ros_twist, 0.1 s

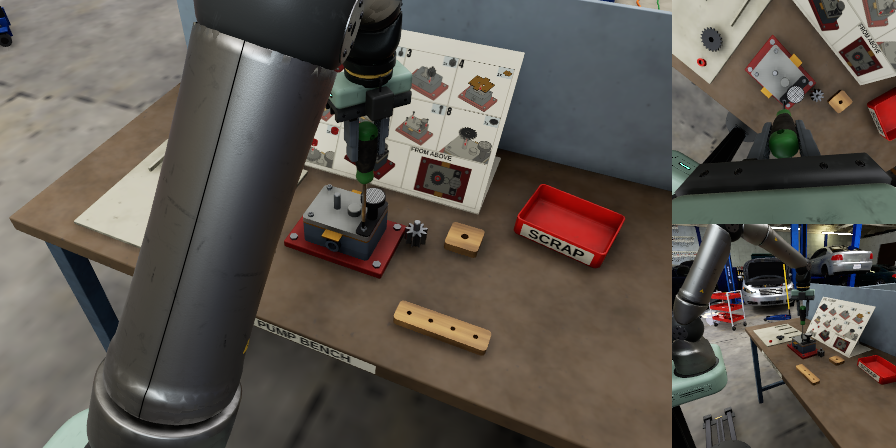R 564 30 248, 0 1 -100, 76 -65 0, 33. Camera -47 -217 741, 64 31 -70, 43 -90 -1

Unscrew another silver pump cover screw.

twist: {linear: {x: -0.001, y: 0.008, z: -0.005}, angular: {x: 0.00, y: 0.00, z: 0.00}}
gripper: {position: 0.000}
